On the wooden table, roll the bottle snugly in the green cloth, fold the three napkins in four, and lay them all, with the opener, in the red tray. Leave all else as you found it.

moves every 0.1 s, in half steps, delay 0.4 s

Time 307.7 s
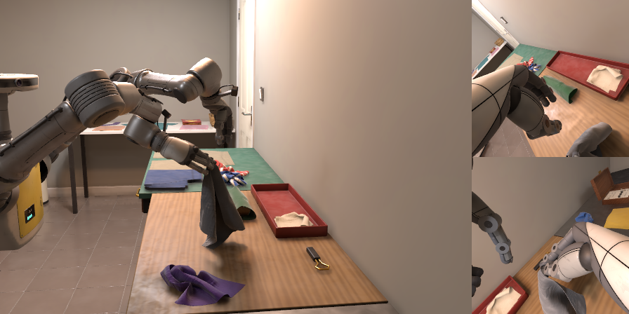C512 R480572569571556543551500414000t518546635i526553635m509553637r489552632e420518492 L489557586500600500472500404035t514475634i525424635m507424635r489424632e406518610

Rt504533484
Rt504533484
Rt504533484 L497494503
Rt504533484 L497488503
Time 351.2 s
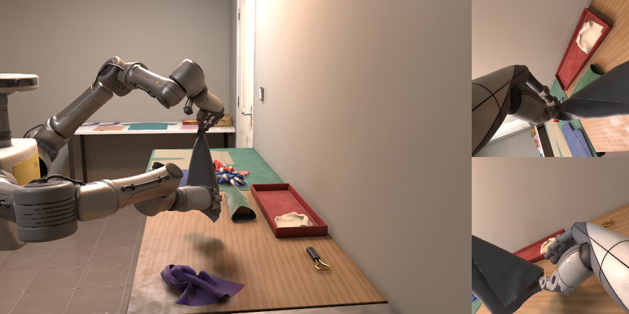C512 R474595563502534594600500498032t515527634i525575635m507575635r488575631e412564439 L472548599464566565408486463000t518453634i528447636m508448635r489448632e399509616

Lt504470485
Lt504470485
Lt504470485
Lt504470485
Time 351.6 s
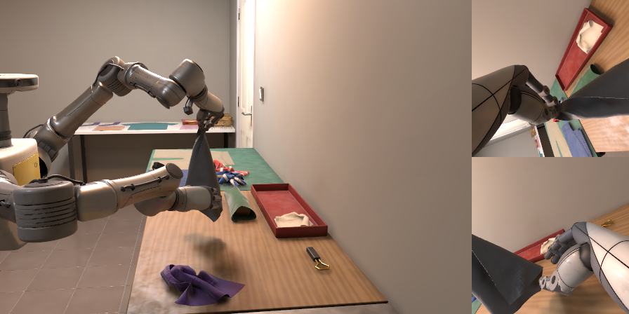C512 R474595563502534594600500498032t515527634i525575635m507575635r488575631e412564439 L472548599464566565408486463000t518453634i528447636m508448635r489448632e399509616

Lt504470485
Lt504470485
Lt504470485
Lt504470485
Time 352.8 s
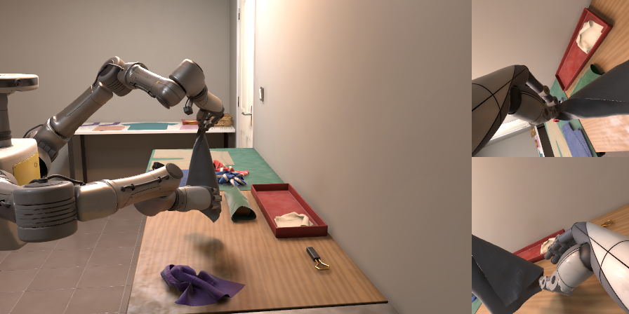C512 R474595563502534594600500498032t515527634i525575635m507575635r488575631e412564439 L472548599464566565408486463000t518453634i528447636m508448635r489448632e399509616

Lt504470485
Lt504470485
Lt504470485
Lt504470485
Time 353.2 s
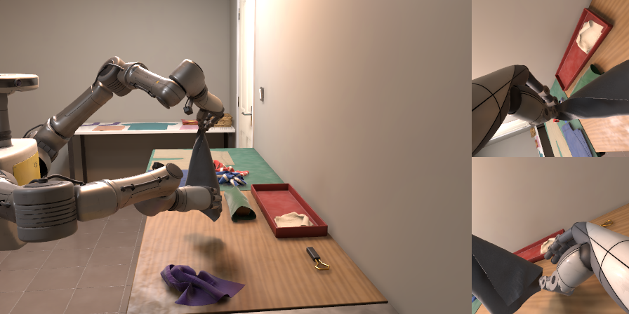C512 R474595563502534594600500498032t515527634i525575635m507575635r488575631e412564439 L472548599464566565408486463000t518453634i528447636m508448635r489448632e399509616

Lt504470485
Lt504470485
Lt504470485
Lt504470485
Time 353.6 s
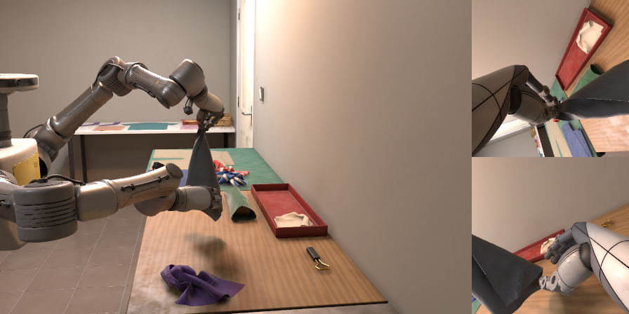C512 R474595563502534594600500498032t515527634i525575635m507575635r488575631e412564439 L472548599464566565408486463000t518453634i528447636m508448635r489448632e399509616

Lt504470485
Lt504470485
Lt504470485
Lt504470485
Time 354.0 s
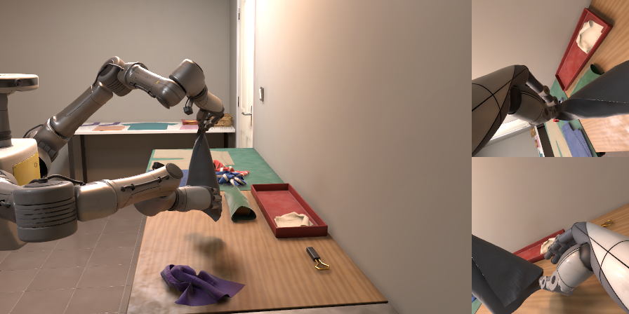C512 R474595563502534594600500498032t515527634i525575635m507575635r488575631e412564439 L472548599464566565408486463000t518453634i528447636m508448635r489448632e399509616

Lt504470485
Rt500499500r500501500 Lt504470485
R491500502500502500500t499496500i500504500m500504500r500504500 Lt504470485
R485500502500508500500t499494500i500506500m500506500r500507500 Lt504470485
R479498501500514498500r500505500 Lt504470485
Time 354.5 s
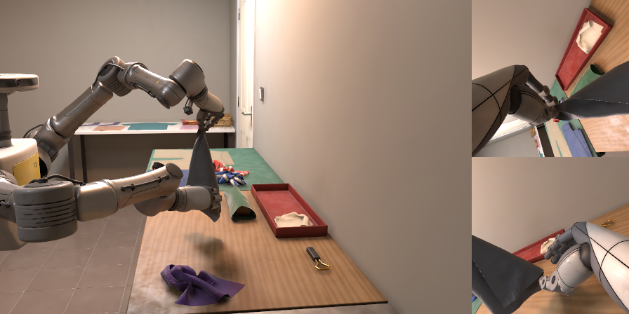C512 R474595563502534594600500498032t515527634i525575635m507575635r488575631e412564439 L472548599464566565408486463000t518453634i528447636m508448635r489448632e399509616

R475498500500518498500 Lt504470485
R473498501500522500500e505530503 Lt504470485
R470498503500526500500t500499500 Lt504470485
R468498504500526500500 Lt504470485
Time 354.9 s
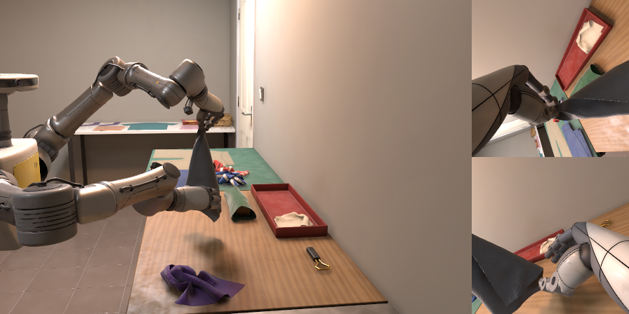C512 R473596563504534594600500496039t514523634i525579635m507579635r488579631e412566439 L472548599464566565408486463000t518453634i528447636m508448635r489448632e399509616

R466498504502528500500 Lt504470485
R465498508502530500500 Lt504470485
R469498509500530498500 Lt504470485
R470498511500528498500 Lt504470485
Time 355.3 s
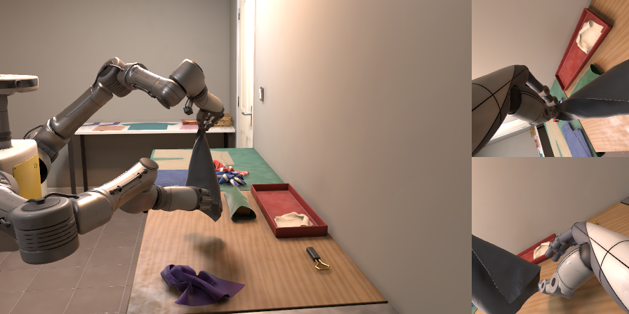C512 R468595562519534592598500479044t514521634i525581635m507581635r488582631e413573439 L472548599464566565408486463000t518453634i528447636m508448635r489448632e399510615

R468500511500528500500 Lt504470485
R470500513500530500500 Lt504470485
R472500514500530500500 Lt504470485
R471500517500528500500e544504589 Lt504470485
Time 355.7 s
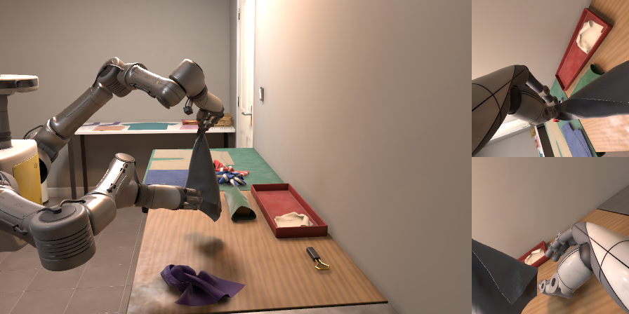C512 R462595563539533586591500459045t514520634i525581635m507581635r488582631e419579445 L472548599464566565408486463000t518453634i528447636m508448635r489448632e399510615

R469500523500528500500e545480602 Lt504470485
R468504539500520502500e541416615 Lt504470485
R475504535498514501500e521330614 Lt504470485
R486498513498516500500e497310604 Lt504470485
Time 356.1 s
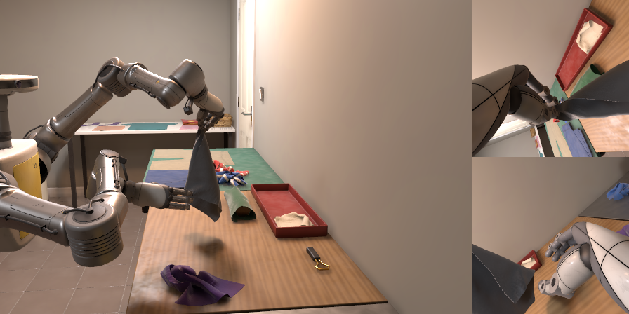C512 R457595564557532576580500440045t514520634i525581635m507581635r488582631e428583460 L472548599464566565408486463000t518453634i528447636m508448635r489448632e399510615

R490494506498518500500e485362591 Lt504470485
R486496515498518501500e481398600 Lt504470485
R483498529498522501500e470404629 Lt504470485
R481498543498528501500e460418645 Lt504470485
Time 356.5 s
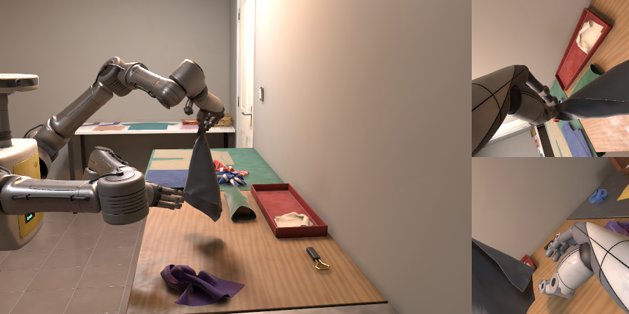C512 R452596570568531566570501428045t514520634i525581635m507581635r488582631e436564483 L472548599464566565408486463000t518453634i528447636m508448635r489448632e399509615

R481498553498532501500e457444638 Lt504470485
R488500555500530502500e461470616 Lt504470485
R503502552500524502500e466484586 Lt504470485
R518502544500518502500e472488561 Lt504470485
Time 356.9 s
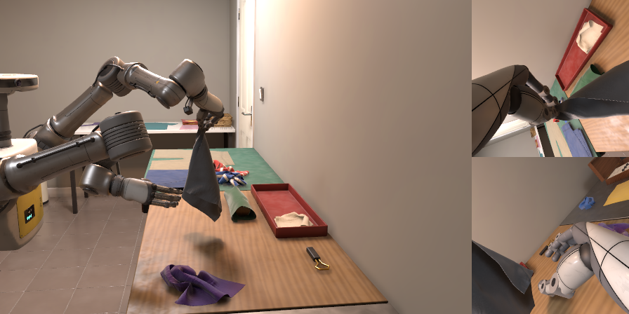C512 R450595572577530556559500419045t514520634i525581635m507581635r488582631e432537507 L472548599464566566408486463000t518453634i528447636m508448635r489448632e399509615

R531500524500510500500e480484530 Lt504470485
R537498509e484478508 Lt504470485
R537498501e483476502 Lt504470485
R532498498e485478502 Lt504470485
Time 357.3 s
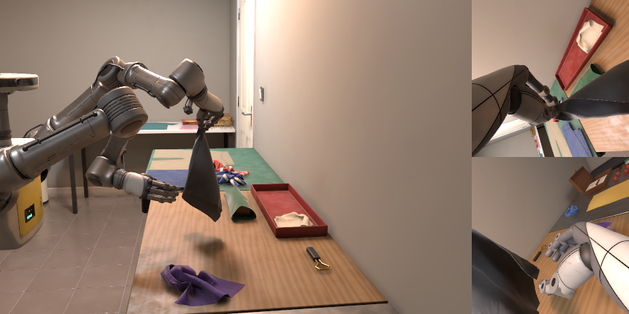C512 R449595583587530538540500408045t514520634i525581635m507581635r488582631e424529534 L472548600464566565408486463000t518453634i528447636m508448635r489448632e399509615

R515498500 Lt504470485
R502498500 Lt504470485
Lt504470485
Lt504470485
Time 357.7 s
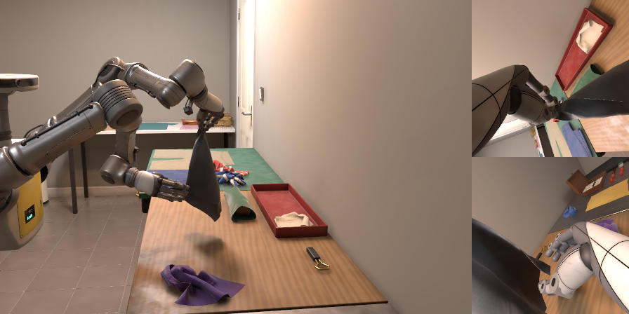C512 R457596586589530534536500407045t514520634i525581635m507581635r488582631e419524538 L472548599464566565408486463000t518453634i528447636m508448635r489448632e399509615

Lt504470485
Lt504470485
R497498497 Lt504470485
Lt504470485
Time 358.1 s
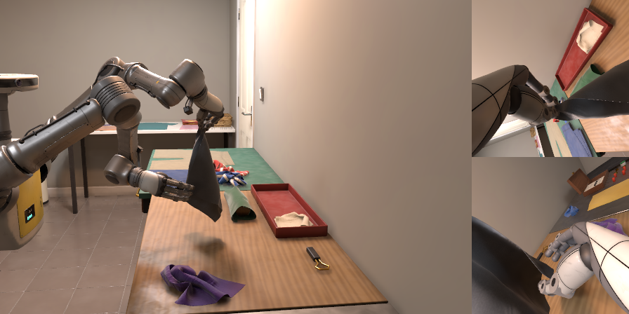C512 R460596586589530534536500407045t514520634i525581635m507581635r488582631e418523539 L472548599464566565408486463000t518453634i528447636m508448635r489448632e399509615

R499498498 Lt504470485
Lt504470485
Lt504470485
Lt504470485
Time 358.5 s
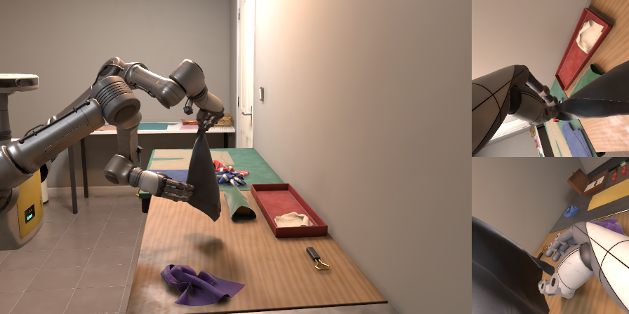C512 R459596586589530534536500407045t514520634i525581635m507581635r488582631e418523539 L472548599464566565408486463000t518453634i528447636m508448635r489448632e399509615

Lt504470485
Lt504470485
Lt504470485
Lt504470485
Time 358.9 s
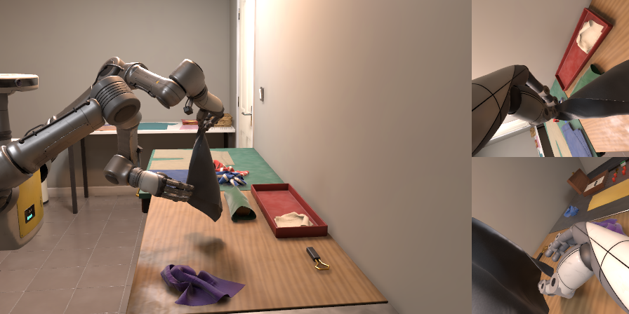C512 R460596585589530534536500407045t514520634i525581635m507581635r488582631e418522538 L472548599464566565408486463000t518453634i528447636m508448635r489448632e399509615

Lt504470485
Lt504470485
Lt504470485
Lt504470485
Rt500502500i500499500m500499500r500499500 Lt504470485
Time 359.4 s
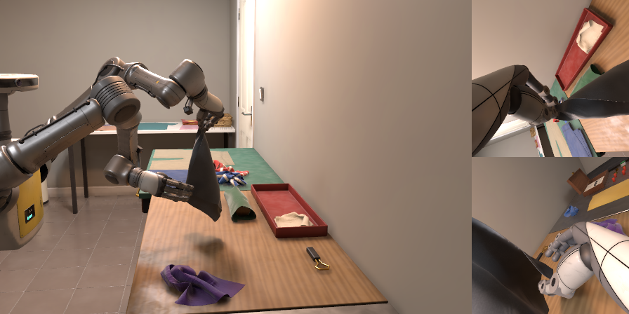C512 R460596585589530534536500407045t514520634i525581635m507581635r488582631e418522538 L472548599464566565408486463000t518453634i528447636m508448635r489448632e399509615

R500498498t501505500i500495500m500495500r500496500e498496501 Lt504470485
R503498495t501508500i500492500m500492500r500492500e493490502 Lt504470485
R504498491t501505500i500495500r500490500e494490499 Lt504470485
R505498487t501504500i500495500m500495500r500495500e495490497 Lt504470485
R506498485500500502500t501504500i500495500m500495500r500496500e498492491 Lt504470485
R504498484t501504500e501496488 Lt504470485
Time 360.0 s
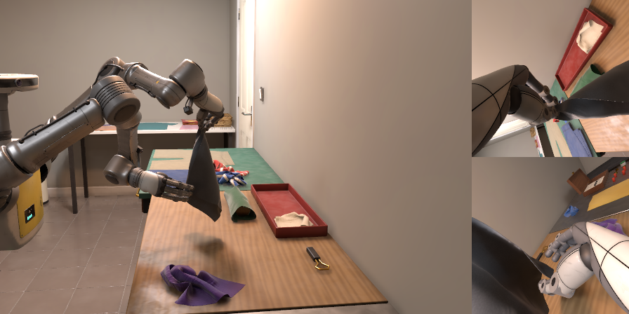C512 R460596585589530534536500407041t514522634i525579635m507579635r488580631e418522539 L472548599464566565408486463000t518453634i528447636m508448635r489448632e399509615

R504498484t500506498i500497499m500498499e503498488 Lt504470485
R502498484t500500499i500499500m499500500 Lt504470485
R500498484t500499500i500501500m500501500 Lt504470485
R500500485t500499501i500501500 Lt504470485
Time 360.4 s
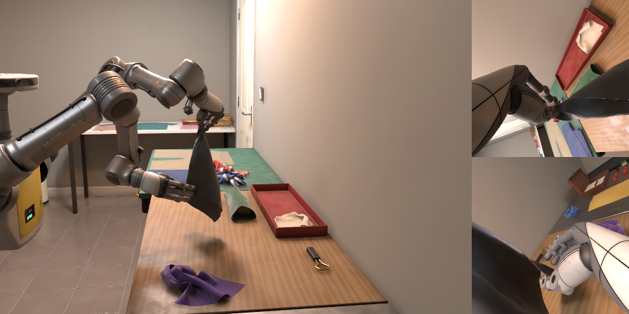C512 R461596583589531534536500407027t515529634i525571636m507571635r488572631e416519538 L472548599464566565408486463000t518453634i528447636m508448635r489448632e399509615

R501498488 Lt504470485
R500498490 Lt504470485
R500498494m500499500 Lt504470485
Lt504470485
